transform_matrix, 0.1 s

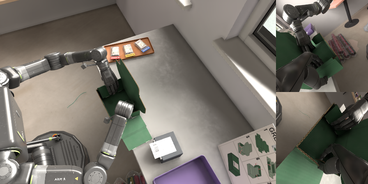R 628 -102 788, 29 -30 -91, 5 95 -30, 40, tips 20 43 123, 21 56 121, 2 140 113, -16 133 108, -28 100 105. L 576 108 796, 1 -9 -100, -6 99 -9, 37, tips 15 -25 124, 21 -77 125, 4 -77 126, -12 -75 122, -27 -71 109. Base. Camera 480 -507 1817, 21 45 -87, 92 -40 1
right matrix: -0.957 0.045 0.288 0.628 -0.044 0.954 -0.297 -0.102 -0.288 -0.297 -0.910 0.788; gripper: 0.040; thumb: 0.020 0.043 0.123; index: 0.021 0.056 0.121; middle: 0.002 0.140 0.113; ring: -0.016 0.133 0.108; little: -0.028 0.100 0.105
left matrix: -0.998 -0.064 0.007 0.576 -0.065 0.994 -0.089 0.108 -0.002 -0.089 -0.996 0.796; gripper: 0.037; thumb: 0.015 -0.025 0.124; index: 0.021 -0.077 0.125; middle: 0.004 -0.077 0.126; ring: -0.012 -0.075 0.122; little: -0.027 -0.071 0.109
base: 0.000 0.000 0.000

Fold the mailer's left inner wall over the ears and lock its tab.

right matrix: -0.960 0.041 0.277 0.628 -0.053 0.945 -0.322 -0.105 -0.275 -0.323 -0.905 0.776; gripper: 0.024; thumb: 0.021 0.065 0.113; index: 0.021 0.045 0.117; middle: 0.004 0.135 0.118; ring: -0.015 0.134 0.108
left matrix: -0.998 -0.064 0.011 0.576 -0.065 0.981 -0.182 0.114 0.001 -0.182 -0.983 0.793; gripper: 0.022; thumb: 0.016 -0.027 0.124; index: 0.021 -0.069 0.124; middle: 0.005 -0.071 0.125; ring: -0.013 -0.072 0.121
